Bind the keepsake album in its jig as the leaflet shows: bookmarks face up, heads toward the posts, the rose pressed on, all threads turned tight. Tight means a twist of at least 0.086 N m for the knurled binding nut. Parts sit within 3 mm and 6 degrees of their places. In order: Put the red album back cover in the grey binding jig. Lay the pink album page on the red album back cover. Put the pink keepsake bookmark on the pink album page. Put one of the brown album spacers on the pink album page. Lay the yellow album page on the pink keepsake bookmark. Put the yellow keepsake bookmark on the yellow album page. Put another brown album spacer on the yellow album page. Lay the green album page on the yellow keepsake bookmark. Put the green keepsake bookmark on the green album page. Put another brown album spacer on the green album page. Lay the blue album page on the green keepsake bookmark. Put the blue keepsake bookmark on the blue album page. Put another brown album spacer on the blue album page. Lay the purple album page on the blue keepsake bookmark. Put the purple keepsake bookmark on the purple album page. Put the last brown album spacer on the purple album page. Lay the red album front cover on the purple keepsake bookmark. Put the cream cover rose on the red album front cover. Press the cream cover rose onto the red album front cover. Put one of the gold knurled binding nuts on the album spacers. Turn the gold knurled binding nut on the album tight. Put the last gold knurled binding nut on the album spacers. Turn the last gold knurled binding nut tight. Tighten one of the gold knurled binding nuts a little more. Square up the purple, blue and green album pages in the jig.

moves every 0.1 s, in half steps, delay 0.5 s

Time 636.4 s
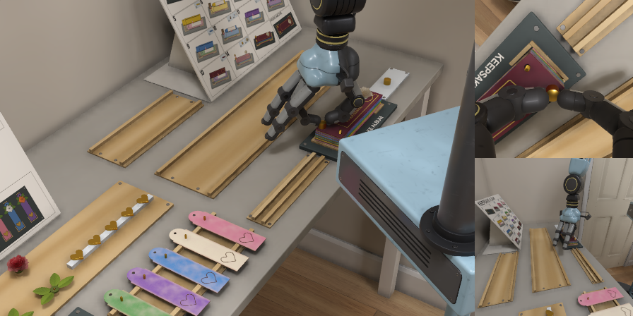C536 R538699548496600500402496479008t500482658i530612667m500514661r470603672e558520518

R502496500500446500500t500498500
R502496500500418500500m500502500
R502498500500396500500t500497500i500507495m500504500r500511493
R502500500500384500500t500498500i500510492r500514491e525504520
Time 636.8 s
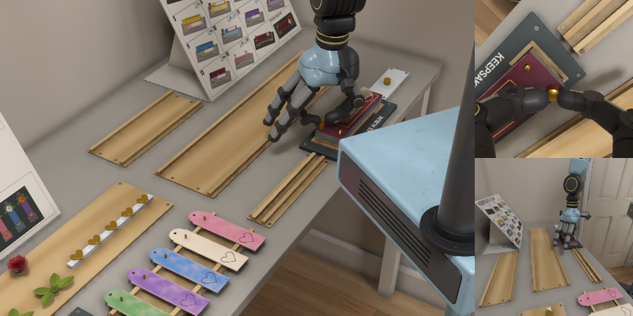C536 R538699548496600499403496477008t500482658i530608670m500514661r470602673e558520519

R502500500500382500500i500510492m500503499r500517488
R502502500500382500500i500507494r500511491
R502504500500386500500i500505496r500508493
R500504500500402500500
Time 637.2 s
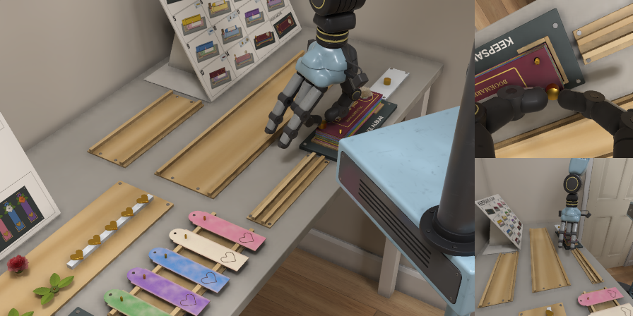C536 R538699549497600498418496442010t500481658i530611668m500515661r470603673e562520520

R500502500500426500500t500502499i500502498m500499500r500504497e513506515
R500502500500462500500t500506499m500495500
R500500500500494500500
R498500500500510500500m500495500
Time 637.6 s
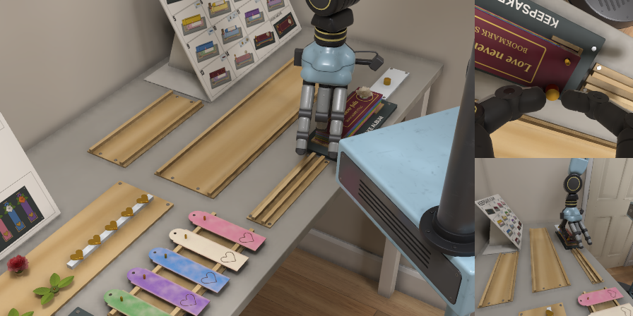C536 R539699549500600497501497400016t500479658i530622659m500518660r470620661e569521526

R500500500500516500500t500498500m500495500
R500500500500528500500t500502498i500502498m500494497r500499501
R500500500500546500500t500506496i500499501m500488493r500495504
R500500500500566500500t500512493i500495504m500483489r500492507
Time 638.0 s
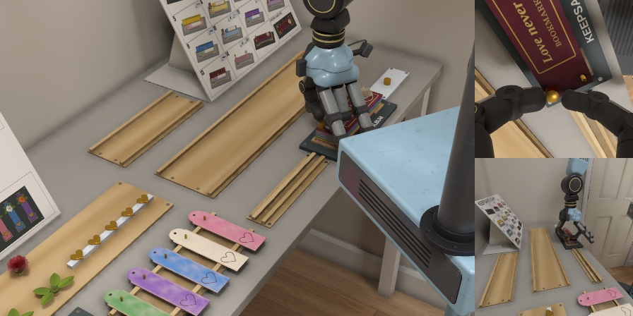C536 R539700549502600497544497410013t500481658i530623658m500517660r470625657e571522528

R500500500500584500500i500492506r500492506e477496483
R498500500500592500500t500513493i500491506m500481488r500492506
R498500500500594500500i500492506r500492506
R500500500500592500500i500492505r500492505
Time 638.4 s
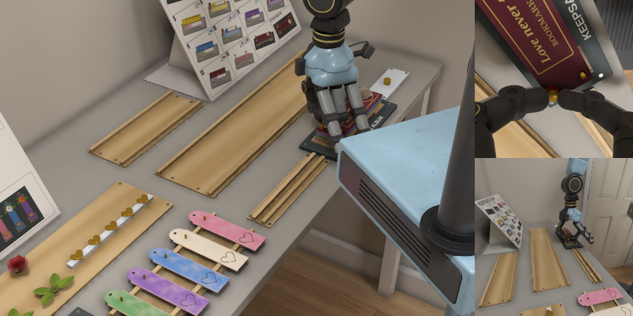C536 R539699549501600497533497406008t500482658i530621660m500513660r470625657e570522528

R500500500500590500500i500492505r500492505
R498500500500578500500i500495503r500492505
R498500502500560500500i500495503r500492505
R500500502500538500500i500495503r500492505
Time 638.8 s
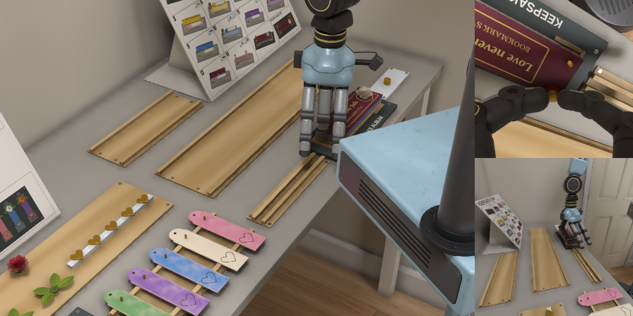C536 R538700548499600497469497405008t500483658i530612667m500514660r470615665e565521524

R500500500500522500500
R500500500500510500500
R500500502500504500500
R500500502500502500500
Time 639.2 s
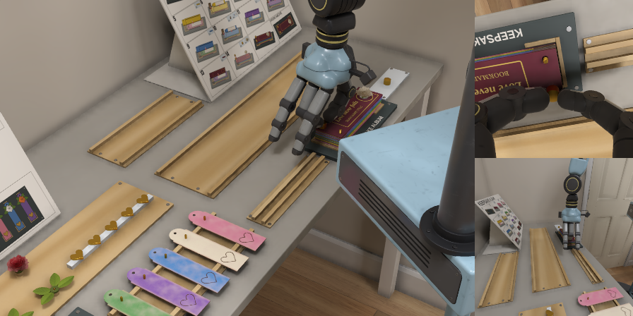C536 R538700548497600498420496440008t500483658i530605672m500514661r470605671e561520521

hold
hold
R500500500500494500500t500507497m500489494
R500498498500484500500t500501500m500499500
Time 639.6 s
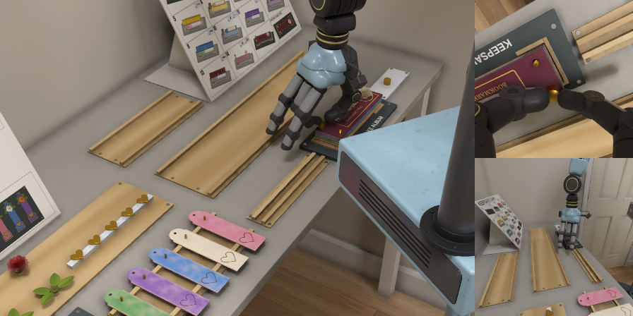C536 R538700548496600499412496453008t500483658i530600674m500514661r470599675e561520520

R500496498500468500500t500499500m500501500
R500496500500450500500e510498503
R500496500500426500500t500498499m500502500
R500498500500408500500m500502500
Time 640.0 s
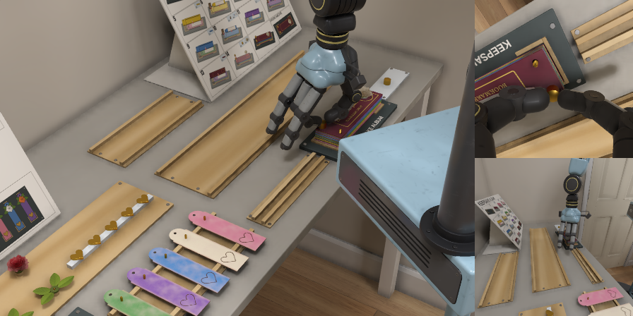C536 R538699548497600499411496454008t500483658i530600675m500514661r470599675e560520520

R502498502500402500500t500496499m500504500
R502500500498400500500t500498500i500510494r500511494
R502502500500400500500t500499500i500517489r500515491e521504519
R502504500500402500500i500518488
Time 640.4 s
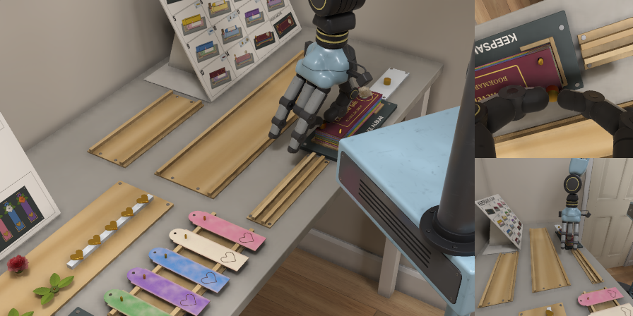C536 R538699548497600498423497436009t500482659i530600675m500514661r470599675e562520521

R500504500500418500500i500515489m500500499r500514489
R500504500500440500500t500503500i500510491m500497499r500514489
R500502500t500505500m500494499
R500500500500498500500t500505500m500495500
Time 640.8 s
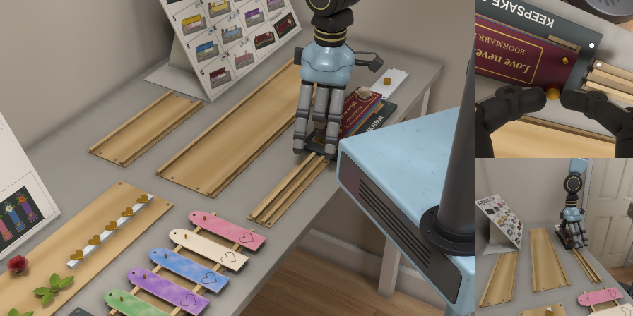C536 R538699548500600496492496400016t500479658i530604672m500518661r470604673e568521526

R500498500500510500500t500501500m500495500
R500500500500516500500t500499500m500499500
R500500500500530500500t500503497i500504497m500493496r500501499
R498500500500548500500t500508495i500501500m500487492r500497503e487498489
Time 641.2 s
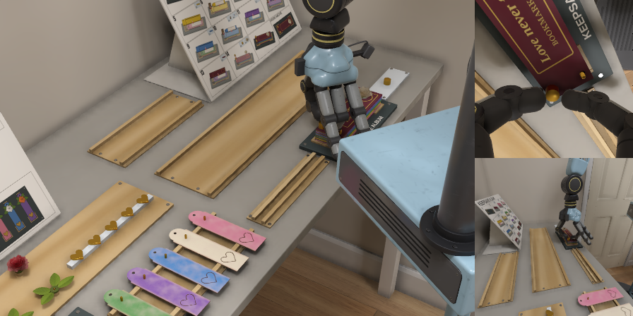C536 R539700549502600497542497409015t500480658i530620661m500518660r470616665e570522528

R500500500500568500500t500512493i500496503m500482489r500493506
R500500498500584500500i500491507r500491507
R500500500500592500500t500513493i500491507m500481489r500491507
R498500500500594500500i500495503r500493505
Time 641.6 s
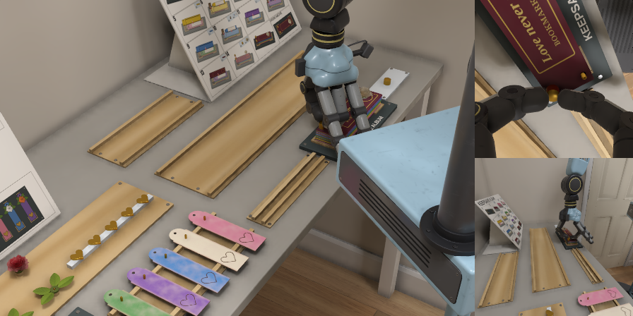C536 R539700548501600497536497407009t500482658i530619662m500514660r470623659e570522528

R498500500500594500500i500498501m500481488r500494504e473496480
R500500500500590500500t500512493i500499501
R500500500500576500500i500495503r500496503
R500500502500558500500r500495503
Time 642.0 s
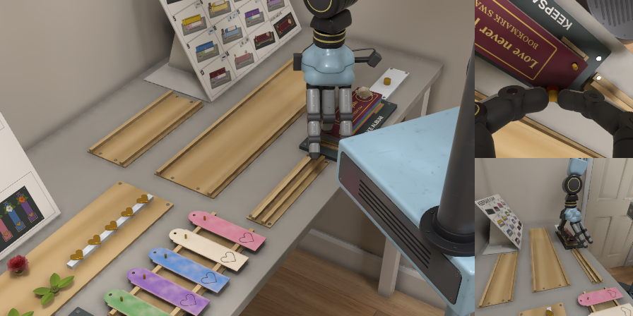C536 R538700548500600497493497400008t500482658i530614666m500514660r470617664e567521526

R500500502500536500500i500497502r500496502
R500500500500520500500i500497502r500499500
R500500500500510500500r500499501
R500500500500504500500i500499500r500496502
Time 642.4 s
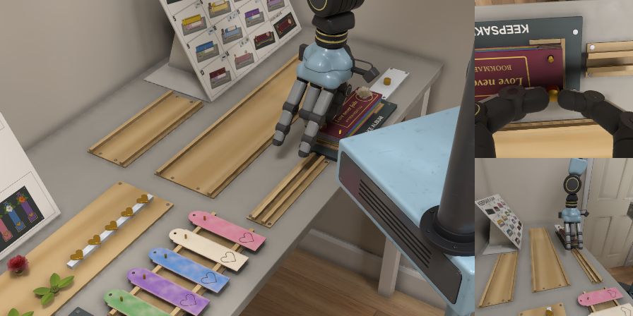C536 R538700548497600497431496427008t500483658i530609669m500514660r470608670e562520522

R500500500500502500500r500496502
Ri500500499r500501499
Ri500497501r500499500
Ri500495503r500498501
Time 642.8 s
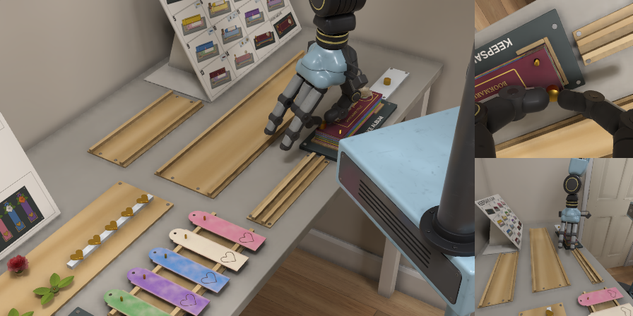C536 R538700548496600498412496452008t500483658i530605672m500514660r470604672e561520520

Rt500509495i500496502m500485491r500497501
R500498500500494500500t500503498i500501500m500495497r500501500
R498498500500486500500t500499500i500503498m500501500r500502499
R500496500500470500500
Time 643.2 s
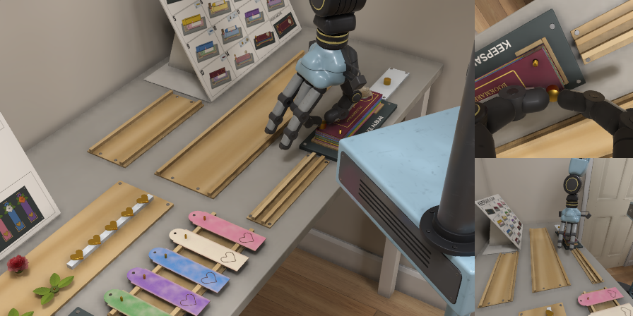C536 R538700548496600499411496454008t500483658i530602673m500514660r470603673e560520520

R500496500500450500500t500499500m500502500
R502496500500426500500t500498500m500502500
R502498500500410500500t500496499m500504500r500501500
R502500502500402500500t500497500i500506497r500506497e519502515
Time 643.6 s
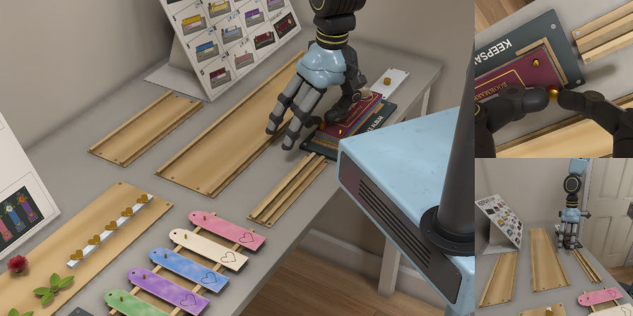C536 R538699548497600499413496452008t500483658i530600674m500514661r470601674e560520520

R502500500500400500500t500499500i500514491r500513491
R500502500500400500500i500516489r500515489
R500502500500402500500t500501500i500514490r500514490
R502504502500418500500i500510492r500511491
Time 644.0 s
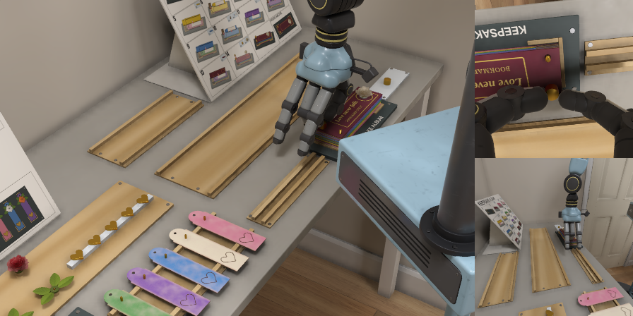C536 R538699548498600497440497420011t500481659i530602673m500516660r470602673e563520522

R502504500500440500500t500503500i500507494m500498500r500508494
Rt500505500m500494500
R498500500500498500500
R498500500500510500500t500500499m500494500
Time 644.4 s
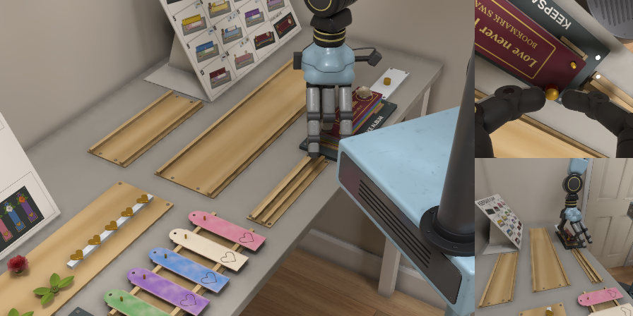C536 R538699548501600497519497402016t500479658i530618663m500518661r470617663e569521526

R500500500500516500500t500499499m500499499
R500500500500530500500t500502498i500502498m500494497r500498502e490498493
R500500500500548500500i500501499m500495497r500495504
R500500500500568500500t500504498i500499500m500494497r500494505
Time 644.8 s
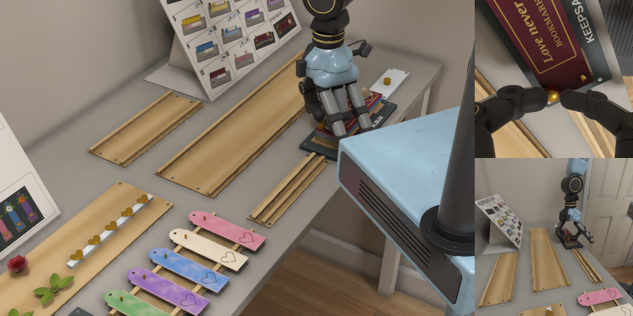C536 R539700549502600497544497410009t500483658i530621660m500515661r470624657e571522528

R498500500500584500500t500505498i500499500m500493496r500495504
R498500500500592500500i500499500r500494505
R498500500500594500500i500501499m500492496r500493505e473496480
R500500500500594500500t500506497m500491495
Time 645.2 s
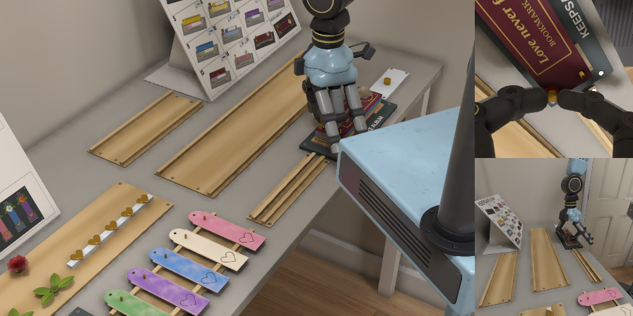C536 R539700548501600497523497403008t500482658i530620661m500513660r470623659e569521527

R498500502500590500500i500503498m500490495r500496503
R500500502500576500500t500507496m500489494r500496503
R500500502500558500500i500502498m500488494r500495503
R500500500500536500500
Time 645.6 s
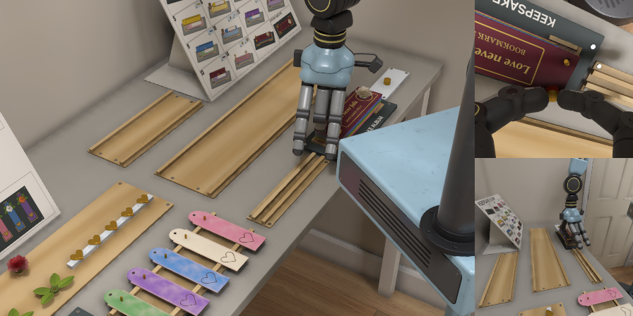C536 R538700548499600497468497405008t500482658i530614666m500513660r470617664e566521525

R500500500500520500500t500508496i500499501m500487493
R500500500500510500500t500509495i500495503m500486492r500497502
R500500500500506500500i500493504m500485492r500496502
Ri500495503m500485491
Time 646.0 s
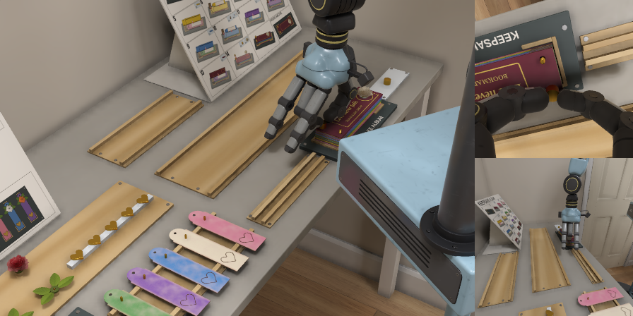C536 R538700548497600498419496441008t500482658i530615665m500514660r470611668e562520521

Rt500510494i500494504m500484490r500496502
Ri500492504m500483490r500497502
Rt500511494i500493504r500496502
Rt500509495i500497501m500486492r500498501
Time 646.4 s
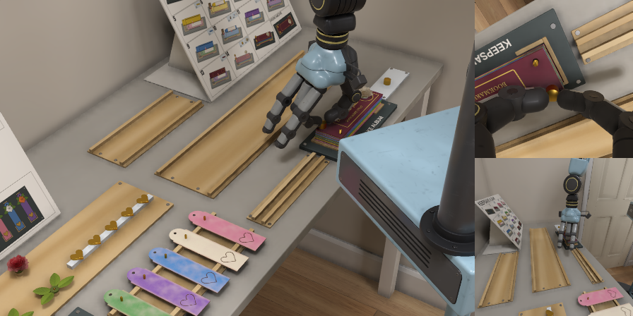C536 R538700548496600499412496453008t500482658i530612667m500513661r470606670e560520520

R500498500500494500500t500503499i500504498m500495498r500501500
R500498500500486500500t500499500i500505497m500501500r500503499
R500496500500470500500r500502499
R500496500500452500500t500498500i500502499m500502500
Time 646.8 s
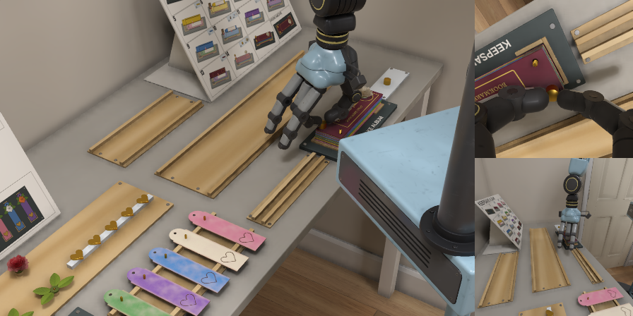C536 R538700548496600499411496454008t500482658i530603672m500513661r470602673e560520520

R502496502500428500500m500502500
R502498500500408500500t500496499m500504500e519502513
R502500500500400500500t500498499i500509494r500511493
R500500500500400500500i500513491r500516490
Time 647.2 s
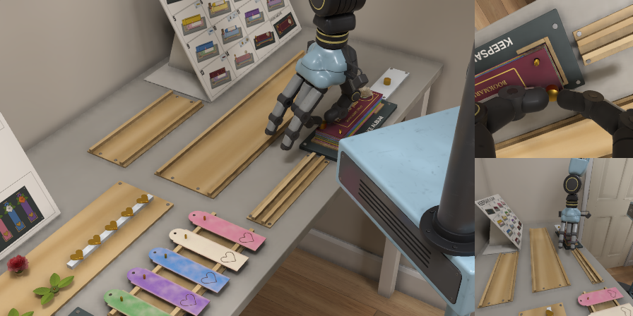C536 R538699548497600498415496448008t500482659i530605671m500513661r470603673e561520520

R500502500500400500500i500514490r500517488
R502502500500404500500t500501500i500510492r500512491
R502504500500420500500i500506495m500500499r500507494e515506517
R502504502500440500500t500502500i500504496m500497499r500505495
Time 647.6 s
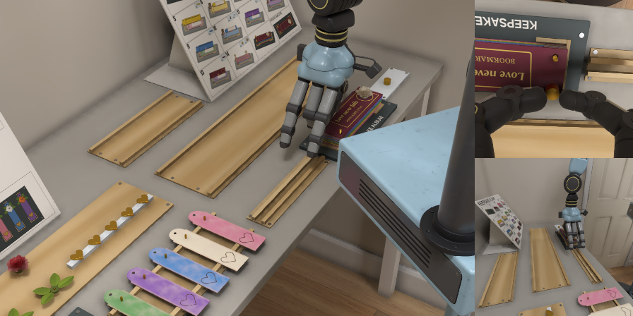C536 R538699548498600497456497410013t500480658i530607670m500516661r470603672e564520522

R500502500500470500500t500505500i500502498m500494499r500503497
R498500500500496500500m500495500
R498500498500512500500t500504500m500495500
R500500500500518500500t500499500m500499500
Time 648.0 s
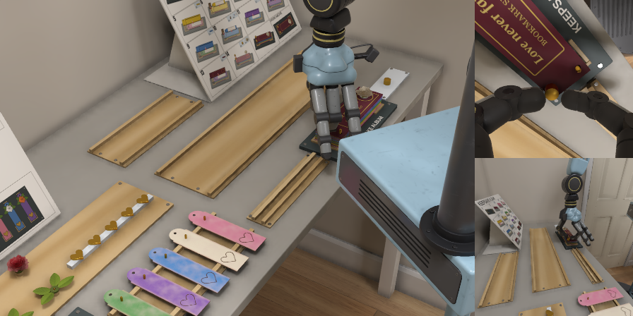C536 R539699548501600497532497405015t500479658i530622659m500518661r470622660e570521527

R500500500500530500500t500503497i500497503m500492495r500497503
R500500500500546500500t500508495i500493506m500486491r500495505
R500500500500568500500t500511493m500482488r500493506e483496487
R500500500500586500500i500492506r500492506
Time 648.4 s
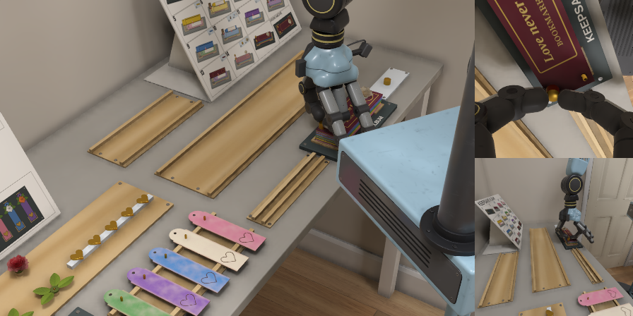C536 R539700549502600497543497410009t500482658i530624657m500514660r470624657e570522528

R500500500500594500500t500512493i500492506m500481488r500492506
R498498500500594500500i500492506m500481489r500492506
R498498500500592500500i500492505r500492505
R498500500500590500500i500492505r500492505
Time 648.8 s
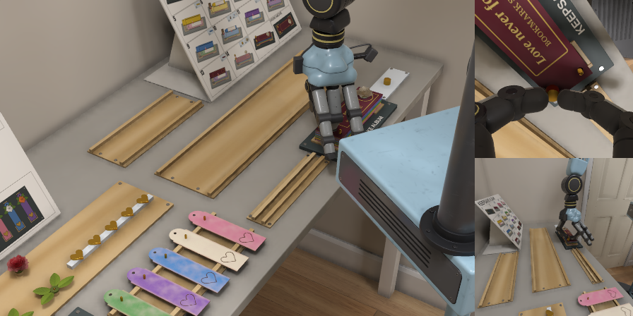C536 R538700549501600497518497402008t500482658i530620661m500514660r470622660e569521527

R498500502500576500500i500492505r500492505e475498480
R500500502500558500500i500492505m500481488r500492505
R500500500500536500500i500492504r500492505
R500500500500520500500
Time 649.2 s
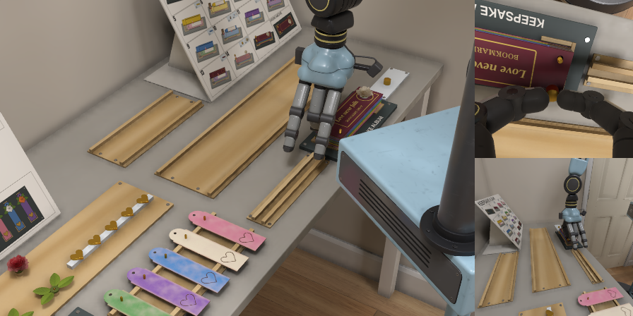C536 R538700548498600497444496417007t500483658i530610668m500513660r470611668e564521523

R500500500500510498500
R500500500500506498500i500496501
hold
hold
